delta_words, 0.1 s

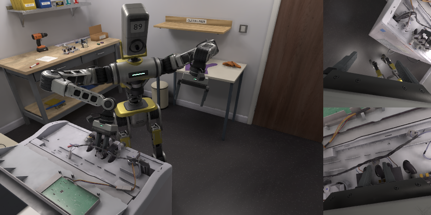R -293 672 761, -22 85 -47, -87 5 49, 31. L 116 489 872, -23 96 -17, -96 -20 20, 110. Base. Camera 726, -1 52 86, 100 2 0

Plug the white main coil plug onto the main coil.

R left 3 down 8 near 8 tipnear 5 ccw 1 tipleft 1 L up 1
